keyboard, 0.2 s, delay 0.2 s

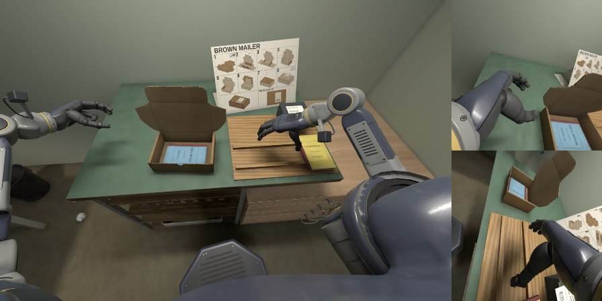R 188 475 370, 0 100 0, -93 0 38, 96, tips 15 -21 118, 21 114 119, 4 115 120, -13 115 116, -28 111 97. L -412 407 429, 79 57 23, 28 0 -96, 58, tips 15 -10 124, 24 -83 125, 6 -83 125, -10 -40 66, -22 -39 60. Base. Head -14 54. Camera 1418, 0 81 58, 100 0 0

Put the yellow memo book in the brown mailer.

R> d48 f3 w8 q7 L> x1
